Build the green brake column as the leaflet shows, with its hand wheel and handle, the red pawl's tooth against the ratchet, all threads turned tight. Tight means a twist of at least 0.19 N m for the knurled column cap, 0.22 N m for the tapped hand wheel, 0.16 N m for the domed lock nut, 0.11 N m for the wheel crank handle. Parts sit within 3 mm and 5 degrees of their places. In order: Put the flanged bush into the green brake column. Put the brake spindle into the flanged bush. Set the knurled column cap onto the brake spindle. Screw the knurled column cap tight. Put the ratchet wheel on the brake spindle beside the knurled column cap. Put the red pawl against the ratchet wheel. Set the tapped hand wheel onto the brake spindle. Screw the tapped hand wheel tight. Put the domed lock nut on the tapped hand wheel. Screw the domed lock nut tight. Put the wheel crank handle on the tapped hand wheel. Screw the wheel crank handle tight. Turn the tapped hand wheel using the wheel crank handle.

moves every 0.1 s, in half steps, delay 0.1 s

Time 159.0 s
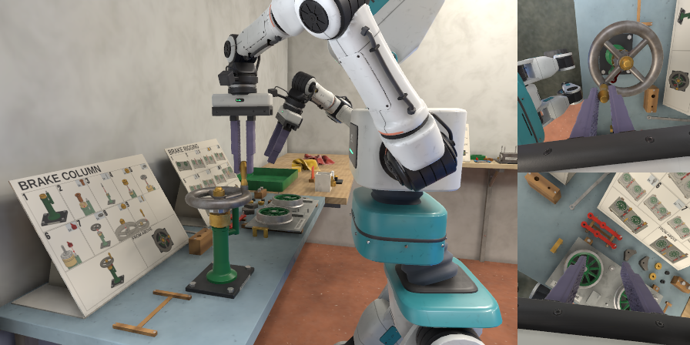C510 R504542547459591511487482598060e573503598 L486537453500600500402500520018e521463386

L502500501500598500500
L500500500500614500500
L502500501500616500500
L502500501500616500500
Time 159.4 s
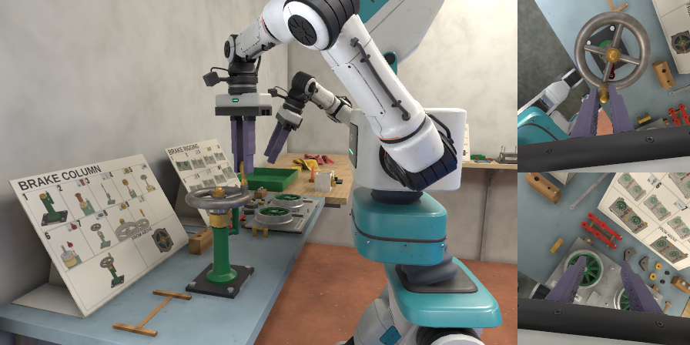C510 R504542547459591511487482598060e573503598 L486537453500600500430500571018e516467384

L502500501500616500500e477528493
L502500501501616498500
L503500499501616498500
L503500499500616500500e479528496
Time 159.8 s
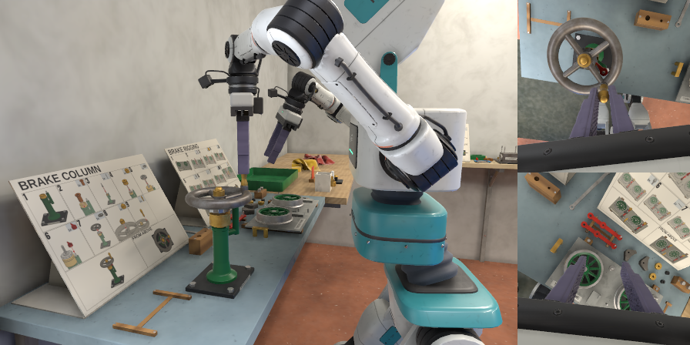C510 R504542547459591511487482598060e573503598 L486537453500600500511500599018e510474382

L503500499500616500500
L501500498498616499500
L500500500498616499500e481524502
L500500500498616499500
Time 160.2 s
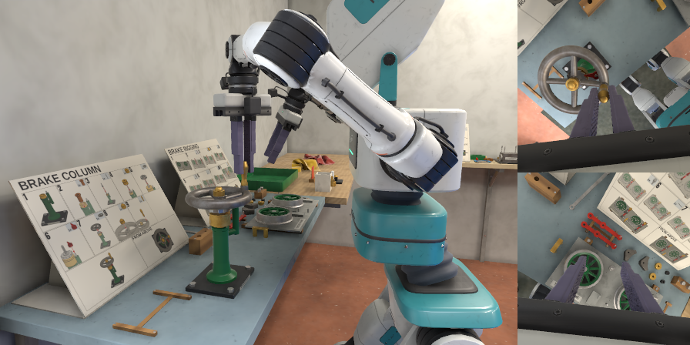C510 R504542547459591511487482598060e573503598 L486537453500600500584500554018e505481381

L500500500500618500500
L500500500500616500500e486524502
L500500500500616500500
L500500500500616500500e487520503
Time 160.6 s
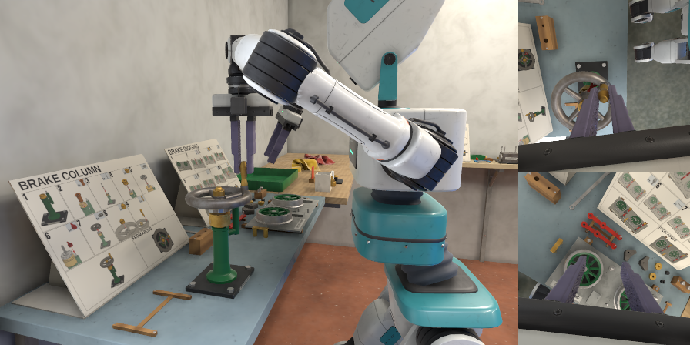C510 R504542547459591511487482598060e573503598 L486537453500600500595500468018e502487381

L500500500500616500500e497504501
L500500500500616500500e499500502
L500500500500616500500e502498501
L500500500500616500500e499500502
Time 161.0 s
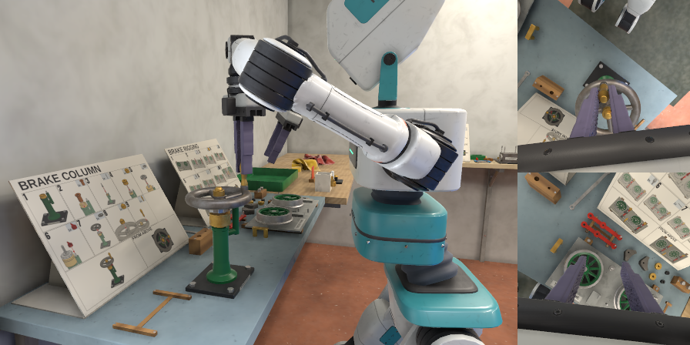C510 R504542547459591511487482598060e573503598 L486537453500600500535500406018e500489382

L500500500500616500500e501496503
L500500500500616500500
L500500500500608500510e491516504
L500500500500568500509
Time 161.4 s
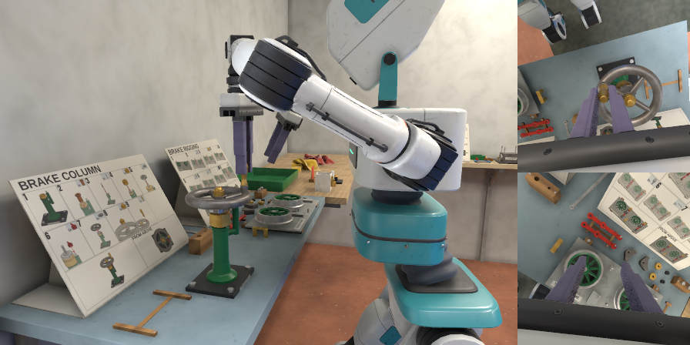C510 R504542547459591511487482598060e573503598 L486537453500600500450500414018e500490382

L500500500500524500500
hold
hold
hold
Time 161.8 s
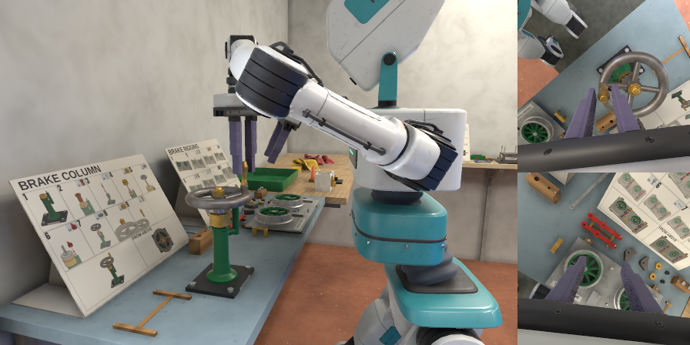C510 R504542547459591511487482598060e573503598 L486537453500600500426500433027e499491382

L500500500500492500500
L500500500500450500500
L500500500500408500500e513478497
L500500500500390500500
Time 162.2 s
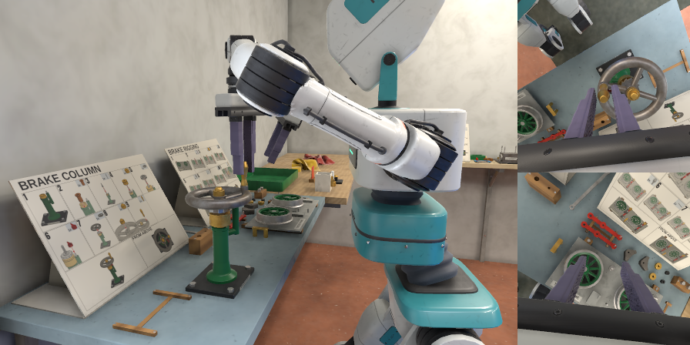C510 R504542547459591511487482598060e573503598 L486537453500600500446500416027e499490382

L500500500500386500500
L500500500500384500500e516472499
L500500500500384500500
L502500501500386500500
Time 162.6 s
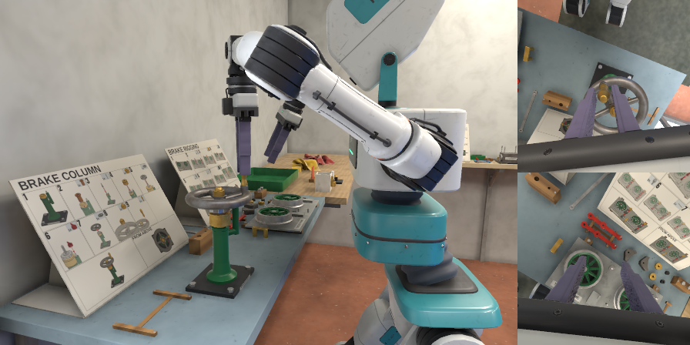C510 R504542547459591511487482598060e573503598 L486537453500600500530500405027e503485381

L500500500500386500500e518472500
L500500500500386500500
L500498500500384500500
L500500500500384500500e523472503
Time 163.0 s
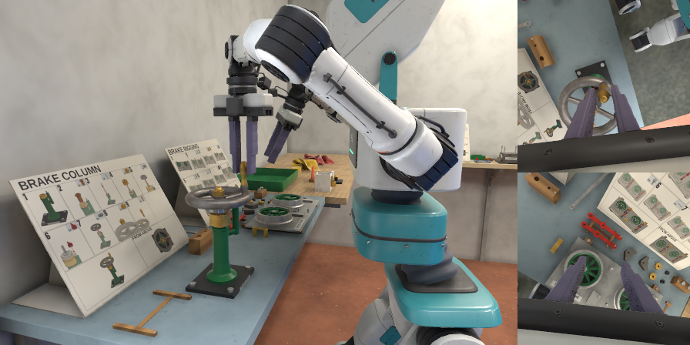C510 R504542547459591511487482598060e573503598 L486537453500600500592500462027e506479382

L500500500502386501500
L500498500501386503500
L500500500500386500500e525468508
L500500500500386500500
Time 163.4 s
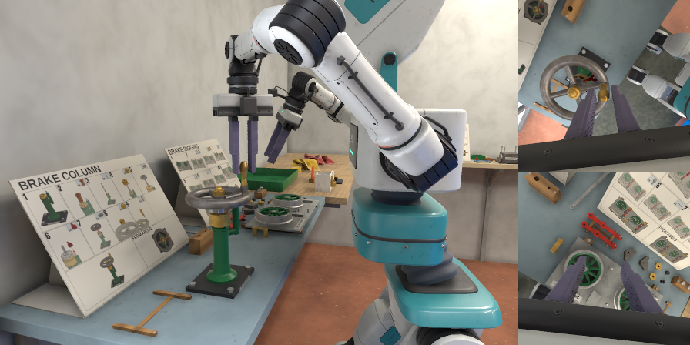C510 R504542547459591511487482598060e573503598 L486537453500600500588500547027e511473382

L500498500500386500500
L500500500500386500500e529468514
L500500500500386500500
L500500500500386500500e520482510
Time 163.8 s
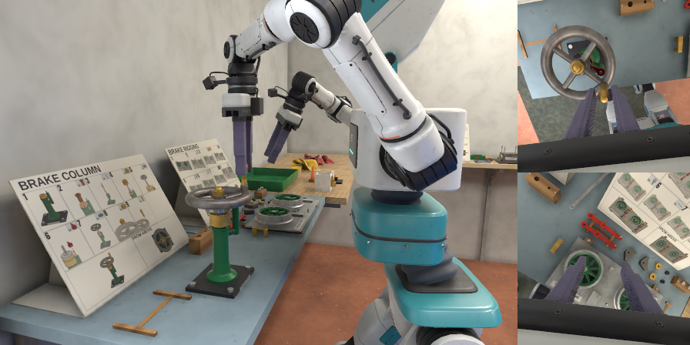C510 R504542547459591511487482598060e573503598 L486537453500600500520500598027e517466385

L500500500500384500500e504498502
L500500500500384500500e496504498
L500500500500386500500e500500500
L500500500500386500500e503496504
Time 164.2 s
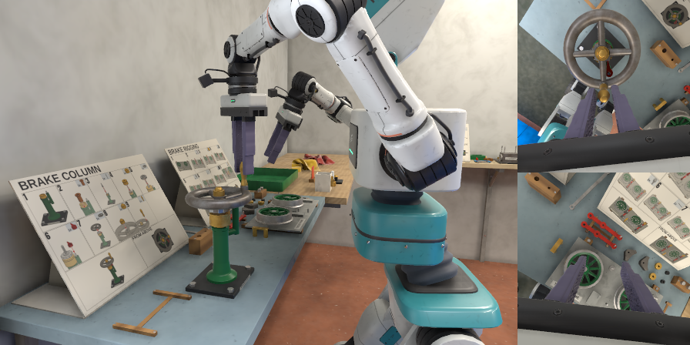C510 R504542547459591511487482598060e573503598 L486537453500600500437500578027e520464386

L500500500500392500473e499500502
L500500500500430500500
L500500500498470499500
L500498500498490499500
